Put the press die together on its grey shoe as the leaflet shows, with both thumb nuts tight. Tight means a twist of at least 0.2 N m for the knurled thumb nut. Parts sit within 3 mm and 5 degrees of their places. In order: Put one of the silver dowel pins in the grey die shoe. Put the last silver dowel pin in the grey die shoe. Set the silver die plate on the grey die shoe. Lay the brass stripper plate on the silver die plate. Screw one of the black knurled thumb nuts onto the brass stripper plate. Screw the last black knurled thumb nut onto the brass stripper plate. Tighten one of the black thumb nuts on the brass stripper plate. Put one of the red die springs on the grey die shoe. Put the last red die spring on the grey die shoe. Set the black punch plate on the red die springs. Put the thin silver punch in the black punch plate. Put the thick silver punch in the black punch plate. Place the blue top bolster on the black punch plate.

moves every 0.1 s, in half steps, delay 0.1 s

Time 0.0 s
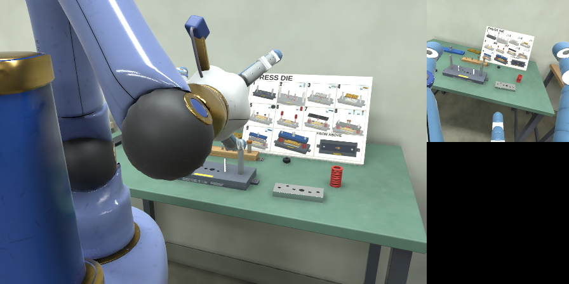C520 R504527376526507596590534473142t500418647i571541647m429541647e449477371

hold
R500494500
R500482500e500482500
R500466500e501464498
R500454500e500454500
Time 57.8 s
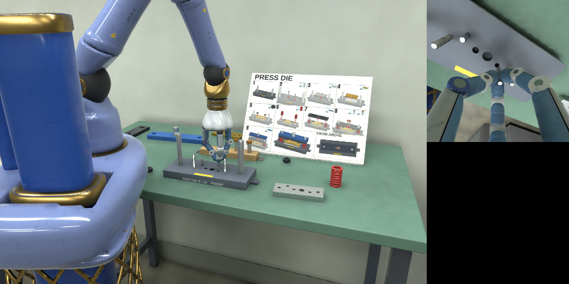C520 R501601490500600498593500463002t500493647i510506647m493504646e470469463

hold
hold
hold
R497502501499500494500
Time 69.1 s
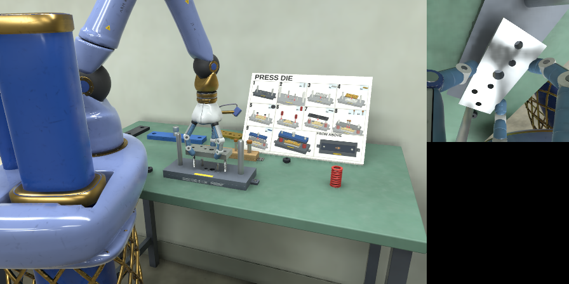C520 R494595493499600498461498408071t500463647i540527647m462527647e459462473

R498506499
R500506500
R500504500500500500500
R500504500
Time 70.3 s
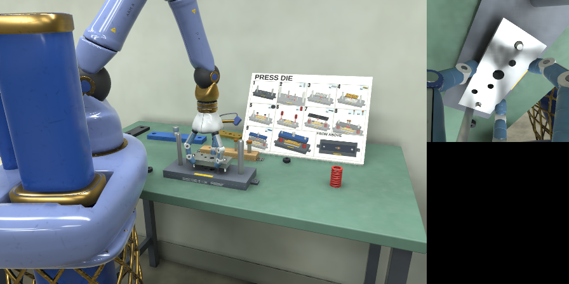C520 R494603493499600498461497408071t500463647i540527647m462527647e465466476

R500504500
R499506502
R499506502
R500504500
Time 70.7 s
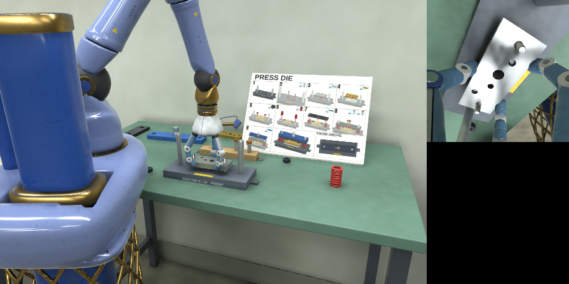C520 R494605494499600498461497408071t500463647i540527647m462527647e467468477

R501504498
R498506499
R498506499
R500504500
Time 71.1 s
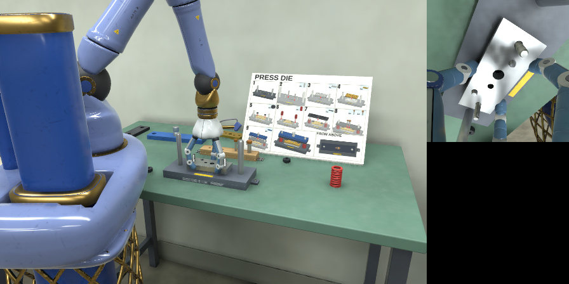C520 R493607493499600498461497408071t500463647i540527647m462527647e469469478

R500500500
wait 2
Rt500485500i515509500m483510500
Rt500470499i520512498m480512498
Rt500470499i520512498m480512498
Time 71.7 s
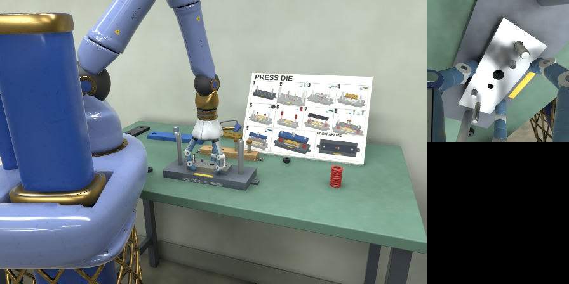C520 R494608493499600498461497408074t500462647i541527647m461528647e469469479

R500504500t500473496i514507497m485507497
Rt500492499i503499500m496499500
Rt500501501i498496501m501495501
Rt500506502i496495501m504495501
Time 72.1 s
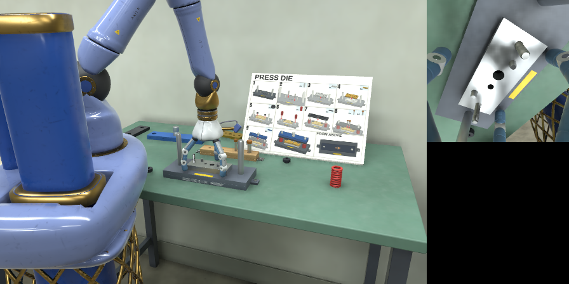C520 R494608493499600498461498408128t500428645i561538645m439539645e469469479

Rt500505501i497497501m503496501
hold
hold
R498490496t500502500i495496500m505497500
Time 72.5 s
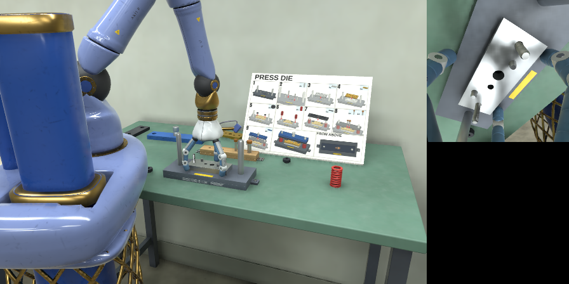C520 R494608493499600498461498408115t500435646i557533646m443533647e469469479

R496480495t500507500i491494500m509494500
R496474495t500510500i496497500m504497500
R498470496i495497500m504497500
R499452497t500500501i494497500m506497500
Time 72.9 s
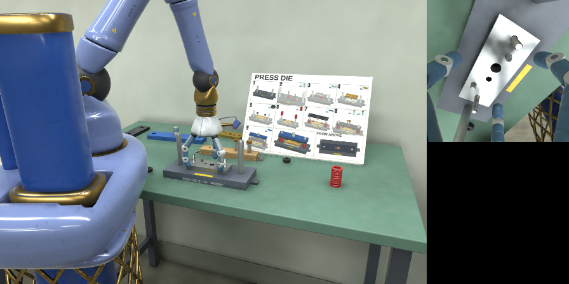C520 R493604492499600498461498408100t500443646i551529647m449529647e466467477

R499434504500496500500t500509500i479488498m521488498
R494430530502476497500t500499500i499500500m501500500
R490438561503450492500t500500499
R489462590505428489500t500497500
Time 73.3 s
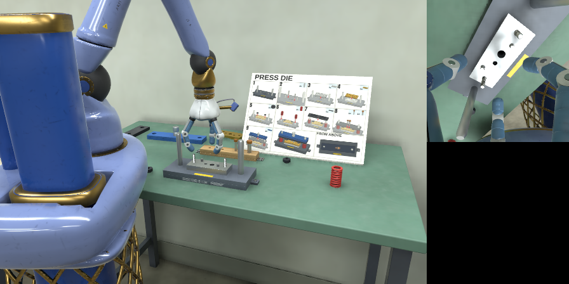C520 R492589498503600499478500402087t500445647i543525647m456525647e452459473

R492486606506414487500
R498500613507408486500
R502506613506408485500e532518524
R509510613503406485500
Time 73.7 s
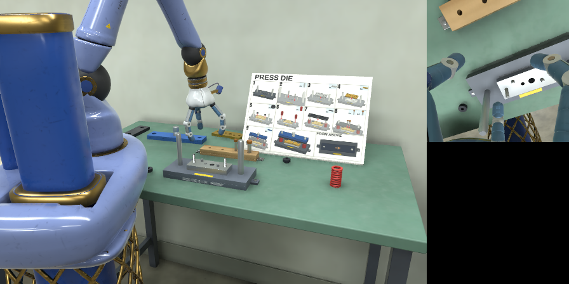C520 R491588522511599507542502409093t500445647i547527646m453528647e454461479

R515514612499406487500
R519516613498406489500
R522518612495406489500
R529518610492406490500e571564537
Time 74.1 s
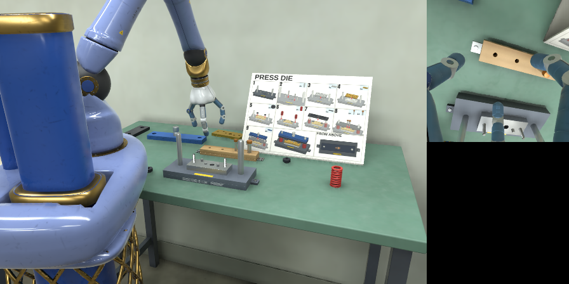C520 R494590543512599512587496450093t500445647i547528646m453528647e462466485

R533520610490406493500
R540524608489406495500
R544526608488406496500
R549530609486406500500
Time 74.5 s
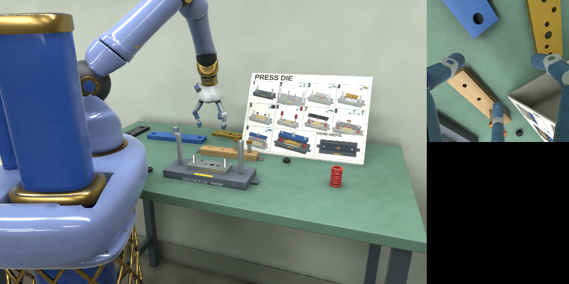C520 R501595566508599510598490518093t500445647i547528646m453528647e477482494

R552534604486410503500
R553538592488418504500
R549542577491428503500
R534544550494454501500
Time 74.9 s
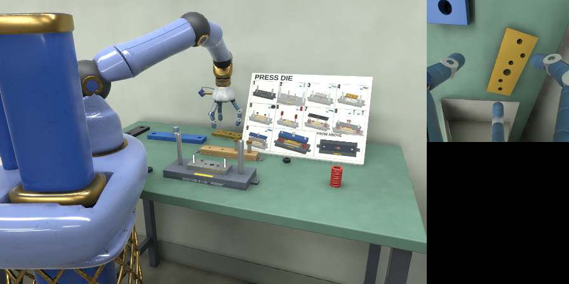C520 R512603588499600501563499577093t500445647i547528646m453528647e484515515

R517538524498476499500
R509524508
R504510501501498498500
hold
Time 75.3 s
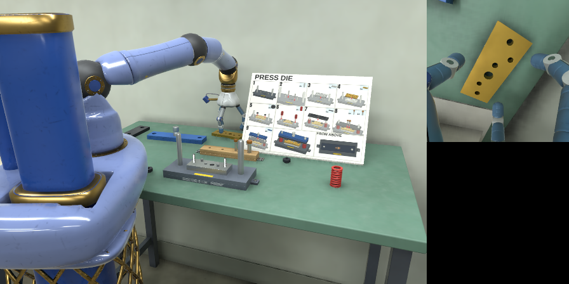C520 R514608592499600500555500584093t500445647i547528646m453528647e482524520

hold
R506510499498502499500
R509522497
R506528499498502499500
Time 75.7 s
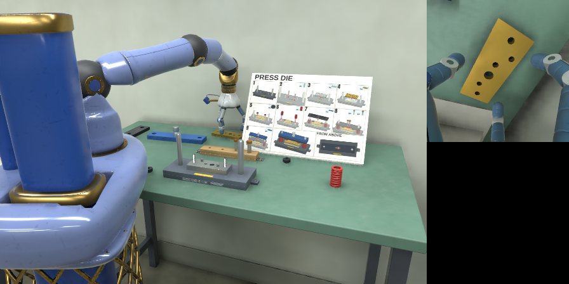C520 R515610591500600500555501583093t500445647i547528646m453528647e482524521

R503524499
R498514499
R500504500
hold
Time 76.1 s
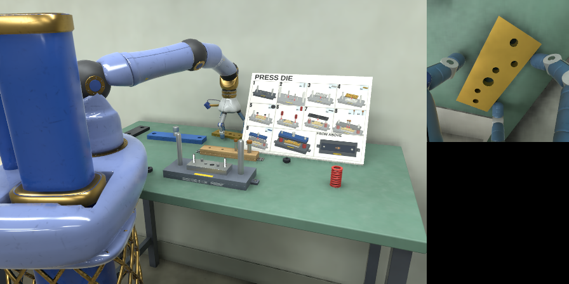C520 R516614591500600499556501583093t500445647i547528646m453528647e482527521

R500500500
Rt500512500i492495500m508495500
Rt500522501i490494500m510494500
Rt500519502
Rt500528494i495497500m502499500
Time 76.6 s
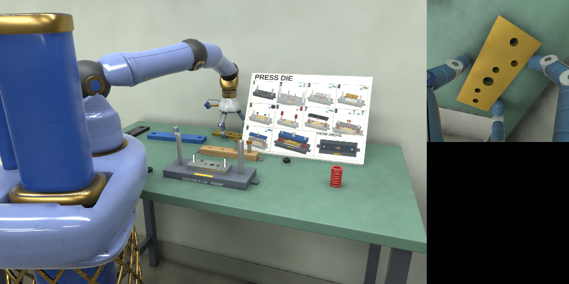C520 R516614591500600499556501583075t500458648i540524647m459524647e482527521

Rt500535487i494495500m506495500
Ri492491499m508490499
Ri491482498m510481498
Ri489475497m511475497
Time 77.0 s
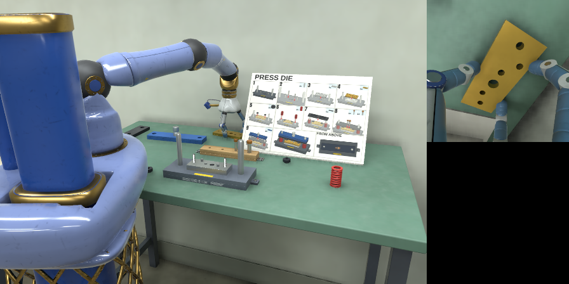C520 R516614591500600499556500583072t500467647i539531647m460531647e482527521

Ri488475496m512475496
Rt500527488
hold
hold
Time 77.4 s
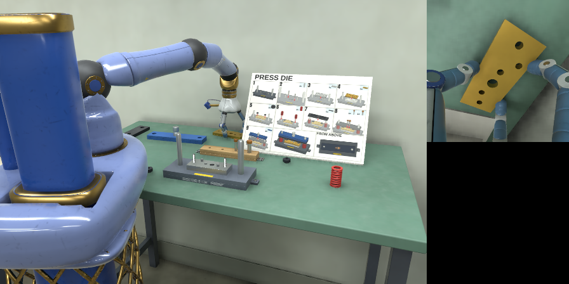C520 R516614591500600500556500583071t500465647i538529647m461528647e482527521

R496476495e507488490
R491452489
R481428472500498500500
R466416450500496500500
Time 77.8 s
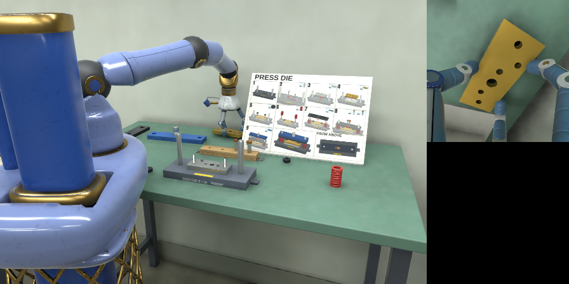C520 R515610590500600499556500583071t500464647i538528647m461527647e483524519

R458418430499496502500
R455428418499496502500
R457438412499494502500e502412416
R457442407499494502500
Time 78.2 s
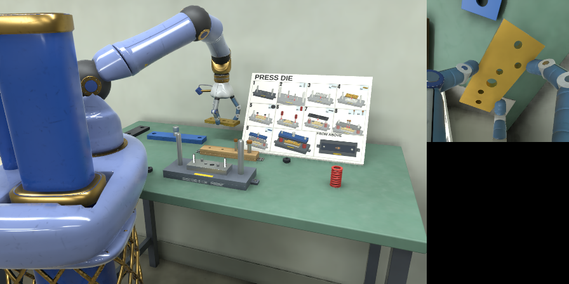C520 R507594577501600500553499585071t500464647i538528647m461527647e486502505

R462446403498494503500
R465450403498494503500
R469454401498494503500e473438416
R472458396499494502500e469444415
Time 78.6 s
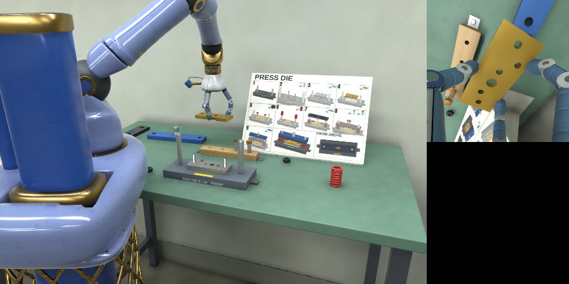C520 R498583554501600500549499587071t500464647i538527647m461527647e481481482

R477462392499494502500
R482464393499494502500
R485470392498496503500
R490474391498494503500e449464423
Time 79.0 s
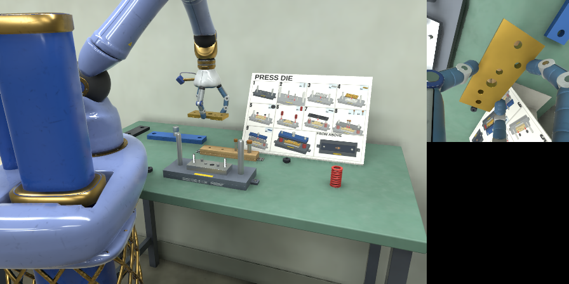C520 R494576535501600501545499589071t500464647i538527647m461527647e474472468

R496480390499494502500e447472425
R502488387497494501500e447478429
R506502390497494501500
R510518398499494502500
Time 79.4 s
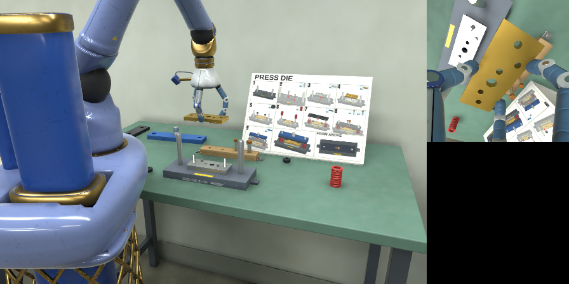C520 R494573511501600500541500591071t500464647i538527647m461527647e462465451

R511546428
R508570457
R503572485e551530504
R501558498e546528507
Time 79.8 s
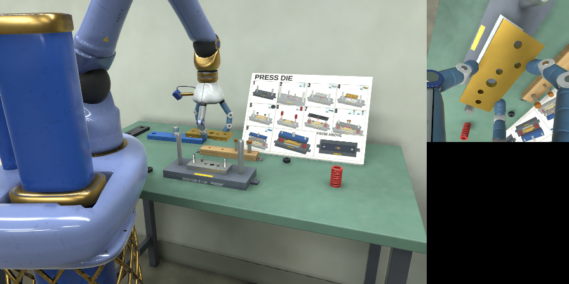C520 R496585494500600500539500592071t500464647i538527647m461527647e465468444

R500542500
R499528502
R499512502
hold
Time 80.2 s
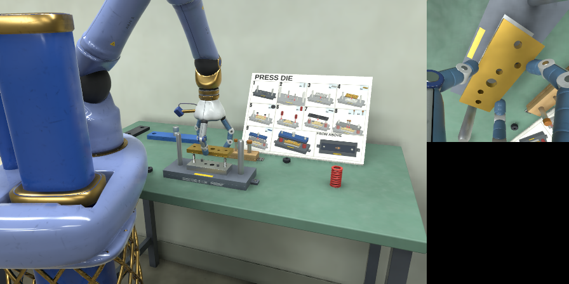C520 R496594494500600499539500592071t500464647i538527647m461527647e470472446

hold
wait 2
R499498502
R498500503502498501500
R497504505
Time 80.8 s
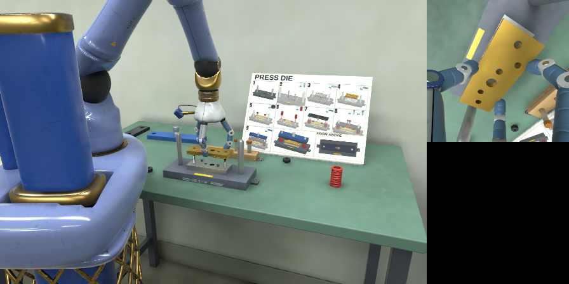C520 R496594494501600499539500592071t500464647i538527647m461527647e470472446

R497504505
R498506503501500498500
R499506502
R498506499
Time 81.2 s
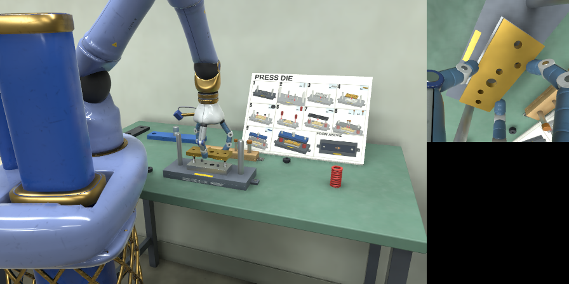C520 R495596495501600501538499592071t500464647i538527647m461527647e472473447

R498506499
R500506500
R500506500
R500506500
